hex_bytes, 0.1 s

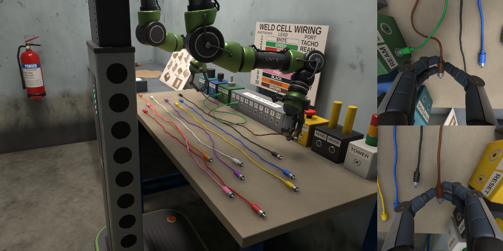R 349 366 863, 8 99 8, 70 -11 71, 8, tips 0 -14 144, 12 11 146, -12 11 146. L 70 364 1463, 15 99 2, -99 15 -8, 7, tips 0 14 144, 12 -10 146, -12 -10 146. Base. Camera 436, 1 37 93, 100 -2 0

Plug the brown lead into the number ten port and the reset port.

81C8207FA84481F71EFEC8008008008008008008008008008FA76480C81B8398FBFFF800800800800800800800800800800800800
